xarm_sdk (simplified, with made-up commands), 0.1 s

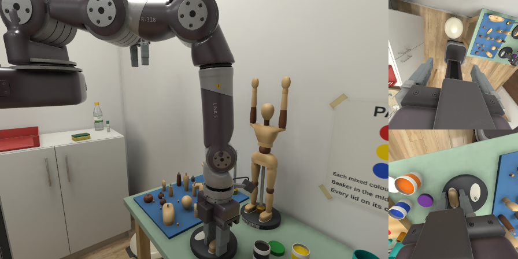R 326 -447 30, -3 1 -100, 2 100 1, 30. L 401 103 490, 0 0 -100, 0 -100 0, 94. Base. Camera 24 -757 400, 60 77 -21, 79 -61 0
right.set_servo_cartesian([326.2, -447.2, 29.7, 179.4, -1.5, 178.7])
right.set_gripper_position(271)
left.set_servo_cartesian([400.7, 102.9, 490.2, -179.9, 0.1, 0.0])
left.set_gripper_position(850)
base.move(0.0, 0.0, 0.0)

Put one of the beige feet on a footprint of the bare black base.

right.set_servo_cartesian([326.7, -447.5, 29.9, 179.5, -1.3, 178.7])
right.set_gripper_position(327)
left.set_servo_cartesian([400.8, 103.1, 490.2, -180.0, 0.2, 0.0])
base.move(-0.2, -0.1, 0.0)
